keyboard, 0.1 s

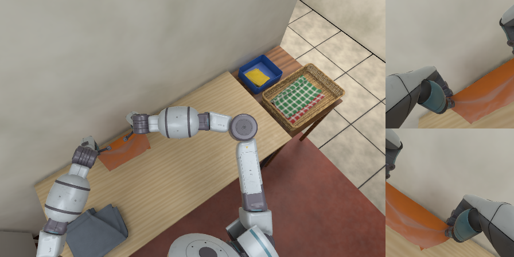R -340 1172 569, 3 100 2, -57 0 82, 0, tips 21 50 154, 31 63 155, 6 58 153. L -544 1166 433, -3 100 -1, 56 1 -83, 0, tips 22 -51 153, 29 -65 155, 5 -55 151. Base. Camera 1500, -3 90 43, 100 4 0

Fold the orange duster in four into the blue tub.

R> d2 s3 L> d1 s3
